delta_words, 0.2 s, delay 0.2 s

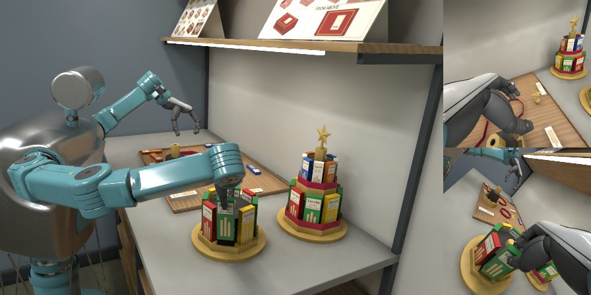R 22 396 740, 3 97 24, 14 -25 96, 11, tips 15 33 124, 21 59 125, 3 60 125. L -118 329 1150, 22 91 -36, -85 0 -53, 61, tips 15 -9 124, 21 -85 125, 4 -85 125. Base. Camera 568, 1 32 95, 100 -3 0

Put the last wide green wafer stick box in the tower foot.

R right 3 down 4 away 5 tipnear 1 cw 1 tipleft 1 close 11t502511496i500494498m500498499 L right 0 open 1t500500500i500500500m500500500 B500500500
